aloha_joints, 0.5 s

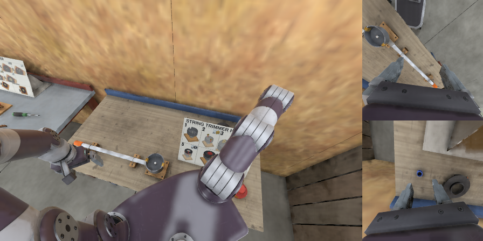R joints 66 61 12 72 1 36 -46, 263 -632 111, 0 1 -100, 34 94 1, 50. L joints 12 1 14 129 0 36 -12, 318 241 323, 0 0 -100, 0 100 0, 94. Torso joints 870. Base. Camera 8 -32 886, 53 -24 -81, -41 -91 0
[0.208, 0.015, 0.248, 2.256, 0.004, 0.622, -0.212, 1.00, 1.145, 1.065, 0.202, 1.249, 0.013, 0.635, -0.811, 0.53, 0.870, 0.000, 0.000, 0.000]

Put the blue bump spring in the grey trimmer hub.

[0.208, 0.014, 0.248, 2.257, 0.002, 0.621, -0.210, 1.00, 1.173, 1.147, 0.209, 1.190, 0.004, 0.598, -0.832, 0.53, 0.870, 0.000, 0.000, 0.000]
